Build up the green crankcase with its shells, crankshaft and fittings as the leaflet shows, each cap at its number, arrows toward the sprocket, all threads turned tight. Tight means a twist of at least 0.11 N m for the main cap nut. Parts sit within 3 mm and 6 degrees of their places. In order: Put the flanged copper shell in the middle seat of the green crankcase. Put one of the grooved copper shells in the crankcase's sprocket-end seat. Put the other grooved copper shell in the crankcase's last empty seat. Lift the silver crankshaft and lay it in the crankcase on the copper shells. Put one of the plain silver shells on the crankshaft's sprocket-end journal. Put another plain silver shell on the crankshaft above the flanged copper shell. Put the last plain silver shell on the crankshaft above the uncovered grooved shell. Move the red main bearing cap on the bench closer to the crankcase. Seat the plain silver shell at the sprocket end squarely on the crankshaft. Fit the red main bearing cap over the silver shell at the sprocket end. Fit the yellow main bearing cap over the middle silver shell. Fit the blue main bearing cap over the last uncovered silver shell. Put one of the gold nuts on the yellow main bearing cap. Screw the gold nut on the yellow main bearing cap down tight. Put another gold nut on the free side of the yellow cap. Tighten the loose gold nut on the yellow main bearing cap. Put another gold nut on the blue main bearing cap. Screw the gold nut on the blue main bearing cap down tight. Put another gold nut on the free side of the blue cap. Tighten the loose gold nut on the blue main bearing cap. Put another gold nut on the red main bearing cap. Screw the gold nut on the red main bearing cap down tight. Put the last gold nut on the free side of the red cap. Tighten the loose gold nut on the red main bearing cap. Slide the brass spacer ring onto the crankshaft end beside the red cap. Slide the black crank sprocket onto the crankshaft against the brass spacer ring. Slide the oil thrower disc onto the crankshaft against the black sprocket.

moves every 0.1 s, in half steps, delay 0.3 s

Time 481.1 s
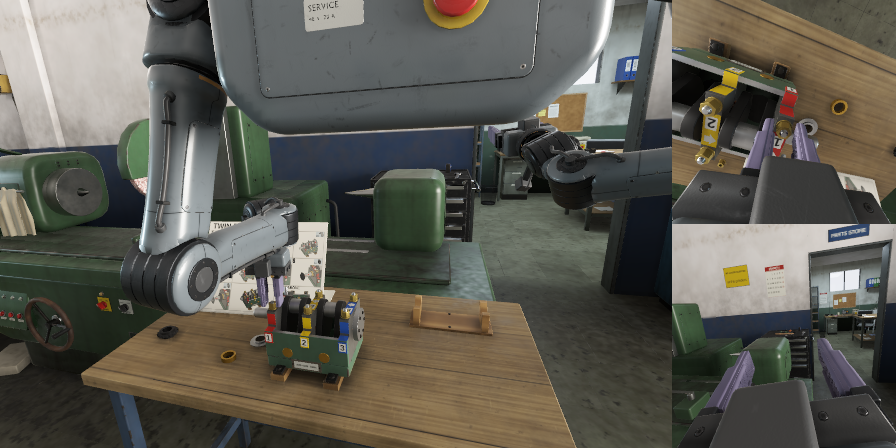C516 R601505464512481597599490486080e643510343 L455597437500600500400500503025e441540355

L500500500
hold
hold
L500500500500500500475
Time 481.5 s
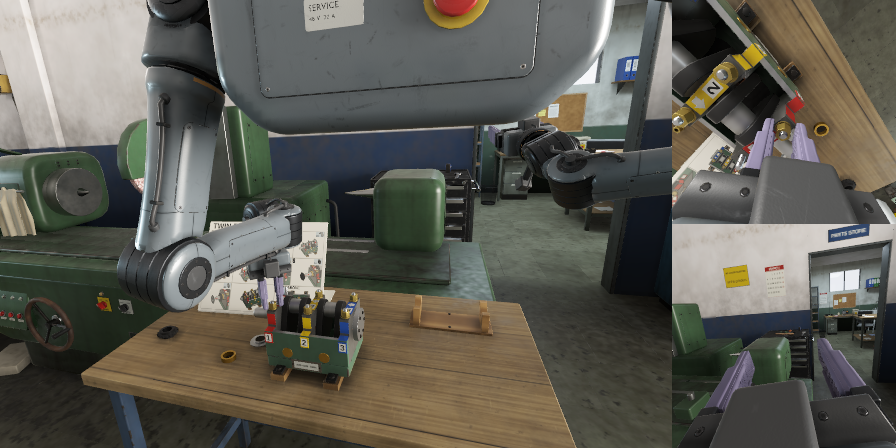C516 R601505464512481597598490486080e643510343 L455598436500600500408500461025e438540358

hold
hold
hold
hold
hold
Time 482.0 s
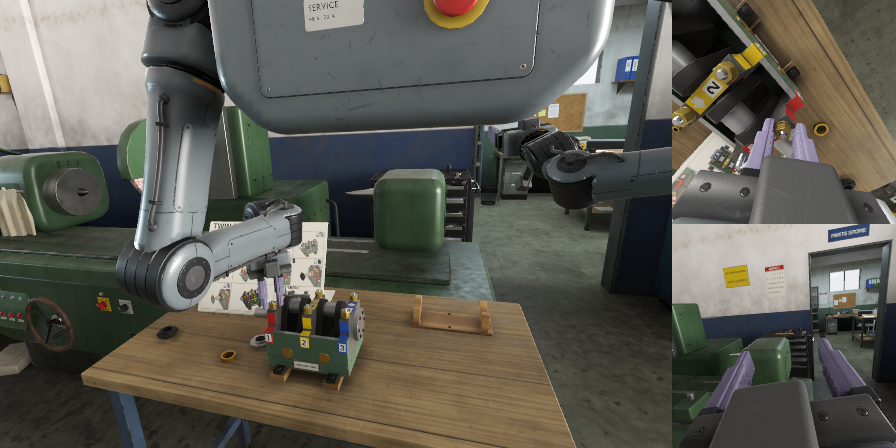C516 R601505464512481597599490486080e643510343 L455598437500600500408500461020e438540358

L500500500500504500500
L500500500500538500500
L500500500498580498500
L500500500498600498500
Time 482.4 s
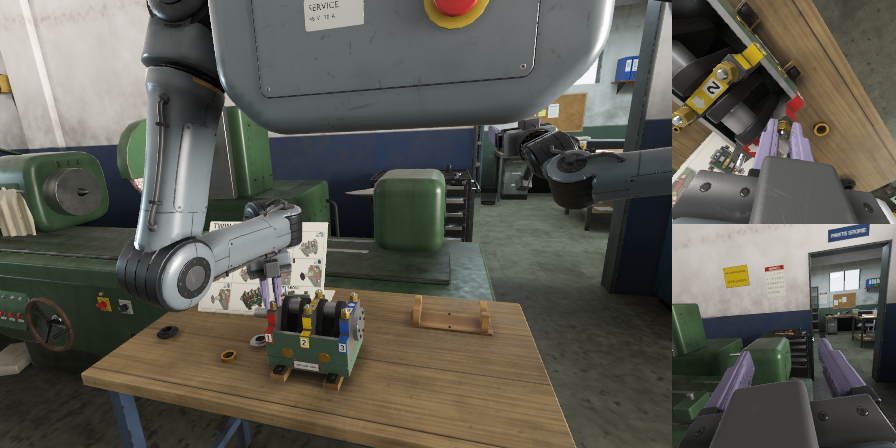C516 R601505464512481597599490486080e643510343 L455598437500600500408500462016e438540358

L500500500500606500500
L500500500500606500500
L502500500498604498500
L502500500498606498500
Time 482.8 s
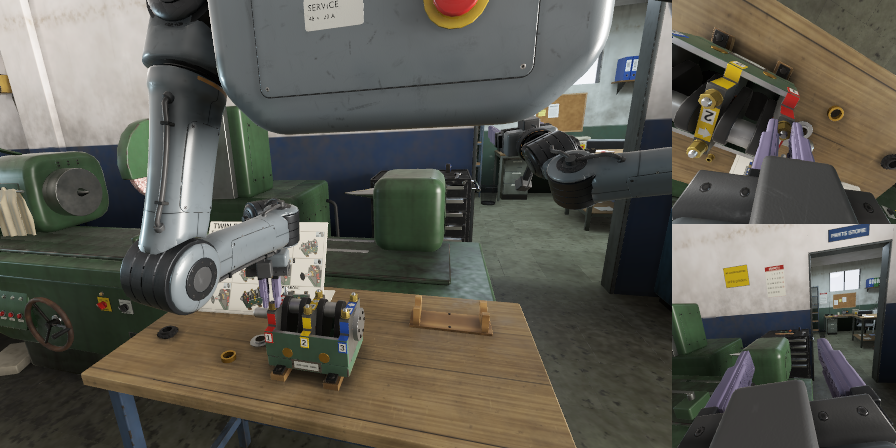C516 R601505464512481597599490486080e643510343 L455598437500600499402500521016e443540354

L502500500498608498500
L502500498498606498500
L504500499498606498500
L504500499498606498500
